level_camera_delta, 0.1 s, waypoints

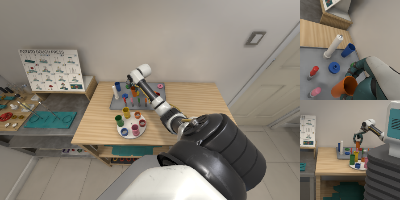R -123 578 594, 0 100 0, -72 0 69, 35, tips 15 20 124, 24 70 125, 6 71 125, -10 42 56, -22 42 51. Base. Head -44 50. Camera 710, 0 76 64, 100 0 0

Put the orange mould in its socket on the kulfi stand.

R501477498500499500485t500508499i499496499m500495499r500502499l501499501 B500499500 E503498
